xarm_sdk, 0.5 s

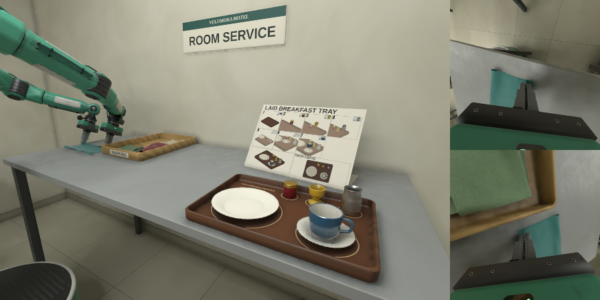R 590 17 23, -43 1 -90, -90 1 43, 2. L 586 245 21, -44 -1 -90, 90 0 -44, 2. Base. Camera -174 -1210 335, 83 49 -25, 51 -86 0
right.set_servo_cartesian([590.3, 17.0, 23.0, 154.7, 0.1, -90.9])
right.set_gripper_position(13)
left.set_servo_cartesian([586.5, 245.1, 20.8, -154.0, 0.4, 90.3])
left.set_gripper_position(15)
base.move(0.0, 0.0, 0.0)

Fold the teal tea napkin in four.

right.set_servo_cartesian([590.9, 16.9, 22.9, 154.2, -0.2, -90.9])
right.set_gripper_position(113)
left.set_servo_cartesian([586.4, 245.5, 20.9, -154.0, 0.3, 90.3])
left.set_gripper_position(115)
base.move(0.1, -0.1, 0.0)
